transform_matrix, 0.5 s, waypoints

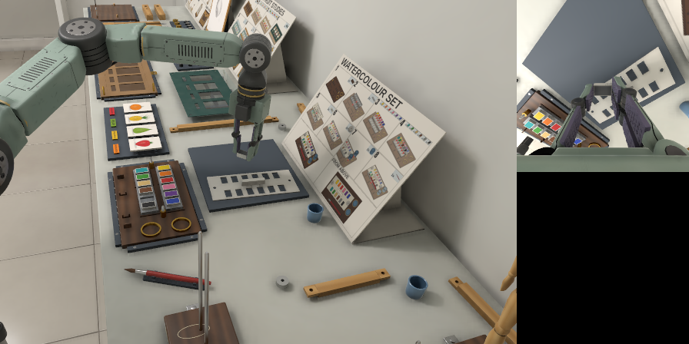R 765 179 82, -5 1 -100, 74 -67 -4, 29. Base. Camera 460 -692 667, 30 76 -58, 94 -32 7
matrix: 0.673 0.738 -0.047 0.765 0.739 -0.673 0.007 0.179 -0.027 -0.039 -0.999 0.082; gripper: 0.029
base: 0.000 0.000 0.000

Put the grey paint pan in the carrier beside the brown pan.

matrix: 0.160 0.975 -0.152 0.565 0.979 -0.176 -0.099 0.126 -0.123 -0.133 -0.984 0.079; gripper: 0.025
